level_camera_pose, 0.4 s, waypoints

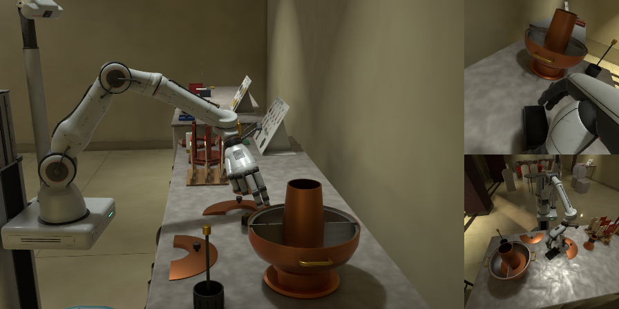R 89 580 1527, 32 95 5, 12 1 -99, 100, tips 22 5 177, 34 127 178, 9 127 178, -14 57 94, -30 55 85. Base. Camera 688, 0 27 96, 100 1 0
R522645632532595505512501401100t500500500i500500500m500500500r500500500l500500500 B500500500

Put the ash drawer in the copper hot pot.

R520647632543589487471501404100
